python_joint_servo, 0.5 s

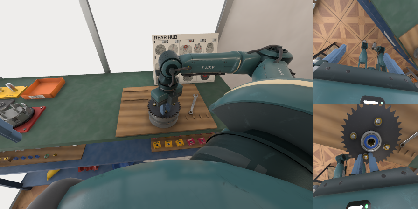R joints 74 74 -77 133 -94 91 -118, 325 -278 112, 0 0 -100, -6 -100 0, 18. L joints 105 48 -81 116 -72 103 -109, 377 177 261, 0 0 -100, 0 -100 0, 110. Torso joints 412. Base. Head -38 47. Camera 92 -49 490, 54 -42 -73, -61 -79 0
right.servo_j([1.298, 1.299, -1.339, 2.322, -1.645, 1.593, -2.067])
right.gripper.move(0.018)
left.servo_j([1.825, 0.836, -1.417, 2.026, -1.260, 1.797, -1.901])
left.gripper.move(0.110)
torso.move(0.412)
base.move(0.000, 0.000, 0.000)
head.move(-0.662, 0.814)

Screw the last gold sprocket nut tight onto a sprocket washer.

right.servo_j([1.299, 1.299, -1.338, 2.322, -1.644, 1.594, -2.072])
right.gripper.move(0.000)
head.move(-0.659, 0.813)
